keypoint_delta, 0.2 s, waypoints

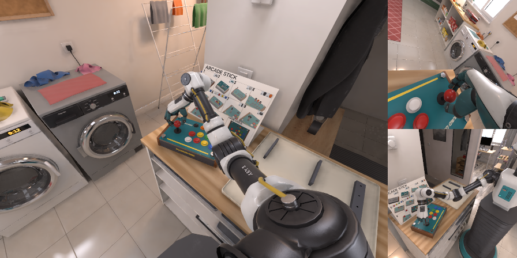R -73 499 568, 0 100 0, -100 0 -10, 34, tips 15 22 124, 24 71 125, 6 70 125, -9 40 66, -21 39 60. Base. Head -38 42. Camera 611, 1 69 73, 100 -1 0

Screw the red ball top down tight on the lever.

R501500499493500496503499504t500502500i500496500m500497500r500500500l499501499 B500500501 E500500
